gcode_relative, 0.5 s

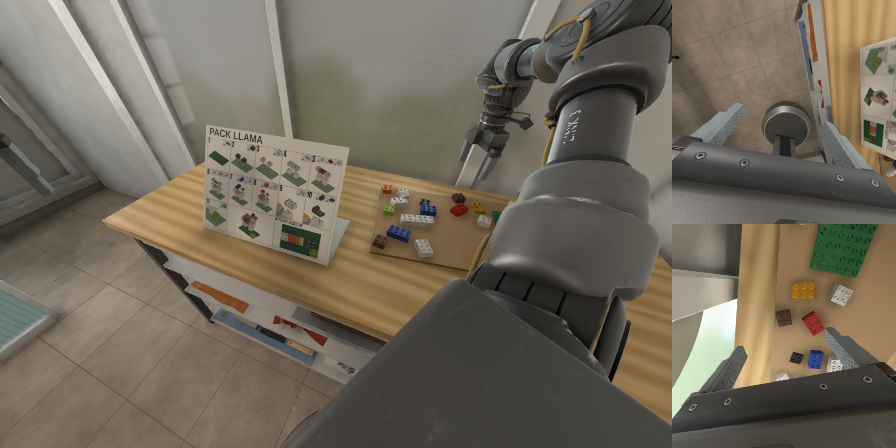R 338 -784 144, 0 0 -100, -83 56 0, 110. L 608 169 302, 0 0 -100, 0 -100 0, 110. Base. Head -39 43. Camera 115 -53 488, 57 -46 -68, -63 -78 0

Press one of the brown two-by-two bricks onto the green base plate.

T1 G91 G1 X-1.1 Y-0.2 Z-33.4 A0.0 B0.0 C0.0 S78.0
